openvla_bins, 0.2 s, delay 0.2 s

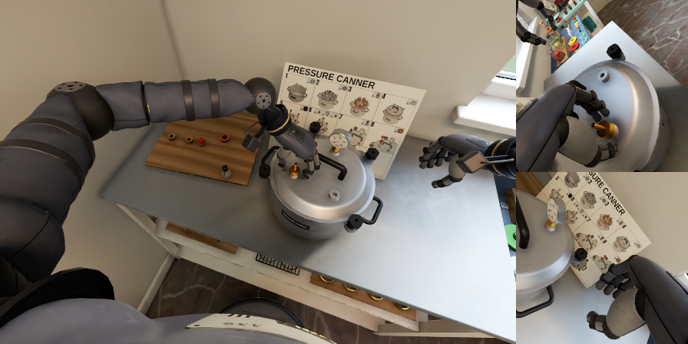R 381 2 538, 0 55 84, -7 -83 55, 34, tips 16 22 124, 21 71 125, 4 72 125, -13 72 121, -28 74 109. L 95 -5 635, 0 55 84, -95 -27 18, 37, tips 16 -21 124, 24 -73 126, 7 -73 126, -10 -40 66, -21 -39 59. Base. Head 12 57. Camera 729, 0 -55 -84

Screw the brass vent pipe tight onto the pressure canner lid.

128 128 128 128 128 128 91 128 128 128 128 128 128 128 128 128 128 128 128 128 128 128 128 128 128 128 128 128 52 128 124 128 128 131 128 128 131 128 128 128 128 128 128 128 128 128 128 128 128
